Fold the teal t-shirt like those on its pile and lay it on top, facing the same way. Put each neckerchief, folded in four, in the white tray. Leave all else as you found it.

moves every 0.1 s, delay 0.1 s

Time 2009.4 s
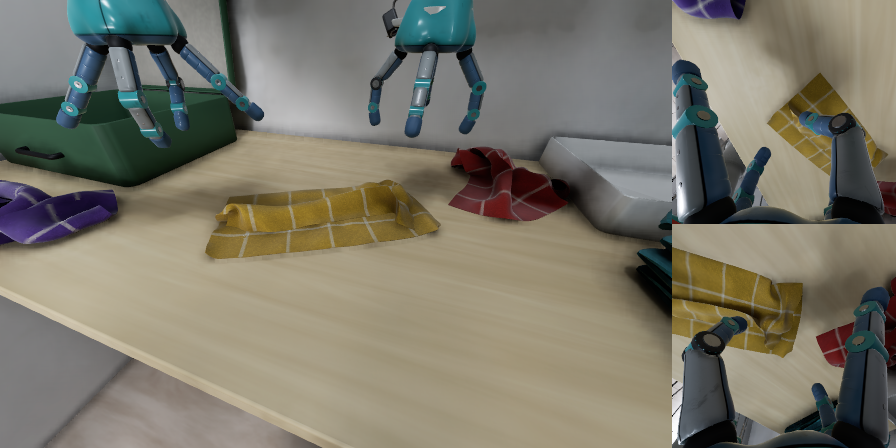C536 R528519336501600500594499466100t500443623i593500611m500557623r404500608e586456294 L455517321500600500484500599048t500531623i596500609m500469623r405500609e390455289 E502536

R485500499500495500500t500506500m500496500 L495495498
R485501498500495500500t500507500m500496500 L495496498500501500500
R486502498500495500500t500501500i502500498m500492499r501500501 L495496498
R487502498500495500500t500496500i503500497m500500499r499500500 L495496498
R487502499500496500500t500502500m500501500 L494496498
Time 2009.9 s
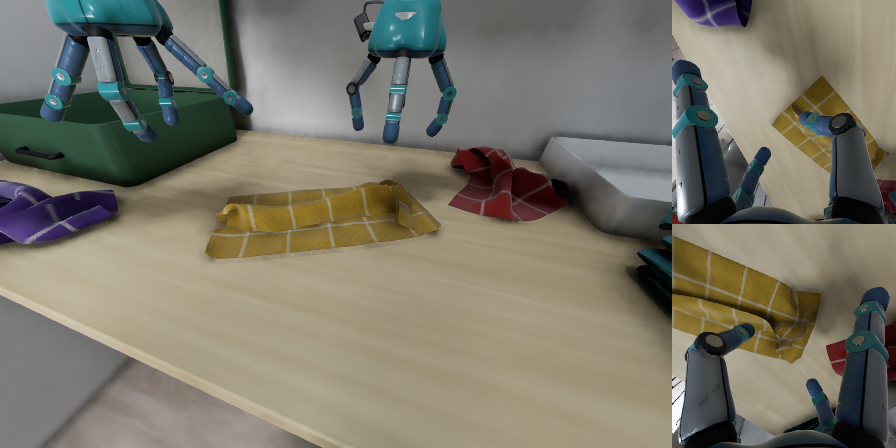C536 R520520335501600500597500475082t500451623i593500611m500546623r404500608e580457295 L452515320500600500485500599048t500531623i596500609m500469623r405500609e387454288 E502536

R487502499500496500500t500504500i503500497m500495500r501500500 L494496498500501500500
R487503499500495500500t500515499i501500499m500479497r503500503 L495496498
R488503499501495500500t500502500i503500497m500501500r499500499 L495496497
R488503499501495500500r497500497 L495496497
R488503499500495500500i505500495r497500497 L495496498500501500500
